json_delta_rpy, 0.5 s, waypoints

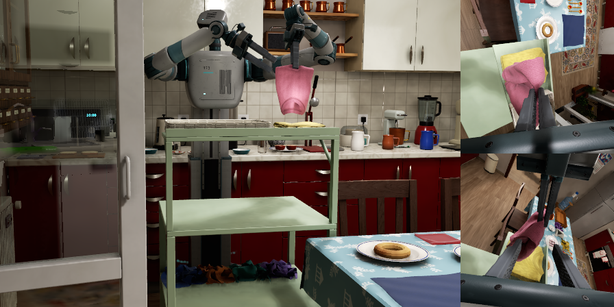R 750 111 1411, 29 79 -55, 88 0 47, 66. L 764 208 1402, 47 -13 -87, 88 1 47, 6. Base. Camera 2793 -467 1301, -97 20 -12, 20 98 1

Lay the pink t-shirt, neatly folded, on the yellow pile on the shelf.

{"right": {"position": {"x": 11.3, "y": 35.3, "z": -24.8}, "rotation": {"roll": -0.1, "pitch": -0.4, "yaw": 0.1}}, "left": {"position": {"x": 0.2, "y": 0.4, "z": 0.0}, "grip": 0.03}, "base": {"forward": 0.0, "left": 0.1, "turn_left": 0.0}}
